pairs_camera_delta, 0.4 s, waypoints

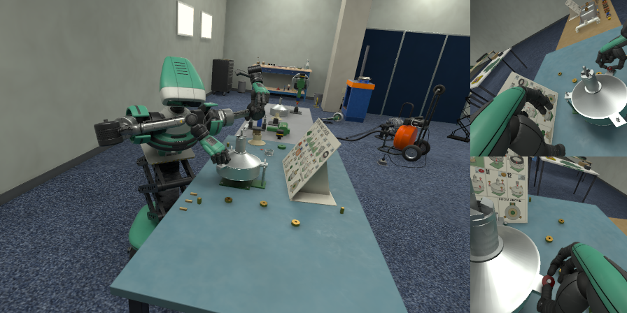R -58 28 1192, 16 79 59, 75 29 -59, 8, tips 18 30 106, 18 62 109, 7 44 68, -10 41 60, -21 41 54. L 104 -236 1388, -12 97 20, -38 -23 90, 59, tips 15 -10 125, 24 -84 125, 7 -84 125, -10 -40 66, -22 -39 60. Base. Camera 598, 8 -93 -37

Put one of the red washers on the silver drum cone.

R: position x=-1 y=+7 z=+3 grip=-3 thumb thumb_x=+0 thumb_y=+1 thumb_z=-1 index index_x=+1 index_y=-4 index_z=-2 middle middle_x=+0 middle_y=+0 middle_z=-1 ring ring_x=+0 ring_y=+0 ring_z=+0 little little_x=+1 little_y=+0 little_z=+0 | L: position x=+0 y=+0 z=+0 grip=-1 thumb thumb_x=+0 thumb_y=+0 thumb_z=+0 index index_x=+0 index_y=+0 index_z=+0 middle middle_x=+0 middle_y=+0 middle_z=+0 ring ring_x=+0 ring_y=+0 ring_z=+0 little little_x=+1 little_y=+0 little_z=-1 | base forward=+0 left=+0 turn_left=+0.0
